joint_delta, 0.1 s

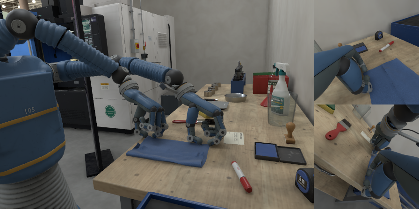R joints 127 -21 33 74 -74 -50 80, 773 80 5, 3 -28 -96, 100 -4 4, 6, tips 30 53 176, 32 98 178, 10 70 120, -18 64 107. L joints 96 9 63 37 -67 -36 29, 1018 79 3, 5 -31 -95, -100 3 -6, 5, tips 30 -52 175, 32 -97 179, 11 -70 120, -18 -64 107. Torso joints 187. Camera 1175 -692 368, -40 88 -24, 91 40 -7

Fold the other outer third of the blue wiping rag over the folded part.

R494500499493502499493497t500502500i501496501m500500500r500500500 L506508491522494509515497t499498501i500505500m500500500r500500500
